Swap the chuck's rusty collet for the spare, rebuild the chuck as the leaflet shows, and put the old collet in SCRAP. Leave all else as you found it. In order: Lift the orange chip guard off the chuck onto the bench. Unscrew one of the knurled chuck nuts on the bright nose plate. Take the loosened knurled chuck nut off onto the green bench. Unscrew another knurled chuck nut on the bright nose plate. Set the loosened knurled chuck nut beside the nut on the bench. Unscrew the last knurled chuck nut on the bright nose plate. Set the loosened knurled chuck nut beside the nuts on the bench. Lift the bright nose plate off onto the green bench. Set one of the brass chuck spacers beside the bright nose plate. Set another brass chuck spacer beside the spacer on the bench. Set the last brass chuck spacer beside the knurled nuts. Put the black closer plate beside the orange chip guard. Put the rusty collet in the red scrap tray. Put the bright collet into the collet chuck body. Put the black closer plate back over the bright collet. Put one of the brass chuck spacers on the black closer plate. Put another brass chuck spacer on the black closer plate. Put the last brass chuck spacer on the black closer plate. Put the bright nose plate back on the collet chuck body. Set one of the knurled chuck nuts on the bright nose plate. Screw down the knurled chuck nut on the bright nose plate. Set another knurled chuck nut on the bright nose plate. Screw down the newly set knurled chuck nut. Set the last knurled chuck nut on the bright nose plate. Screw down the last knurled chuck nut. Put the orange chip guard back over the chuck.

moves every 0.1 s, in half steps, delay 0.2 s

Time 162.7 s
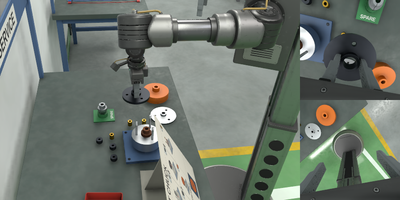C537 R557640586500600500530500595110e549568647 L490706528501600500487500599040e491609471

L487594549
L493596528e509570549
L496590513e511564537
L498566504e509544518
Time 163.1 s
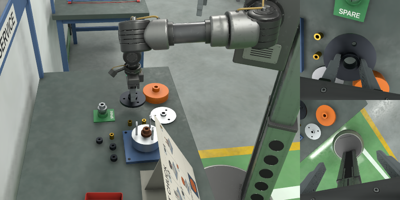C537 R557640587500600500530500595110e549568647 L486724541501600500487500599040e491622488

L500540500e506528510
L500514500e502510505
Le500502500
hold
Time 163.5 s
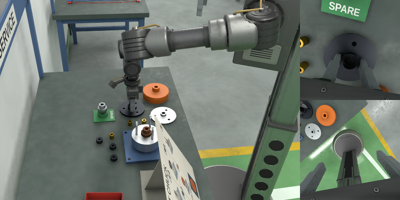C537 R557640587500600500530500595110e549568648 L486736542500600500487500599040e493632493

hold
L501502498500500500515
L501502498500500500511
hold
hold
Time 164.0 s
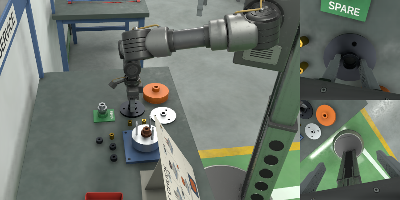C537 R557640587500600500530500595110e549568648 L486737542500600500487500599040e493632493

L500496500500500500489
L500472500
L501442498
L502410492
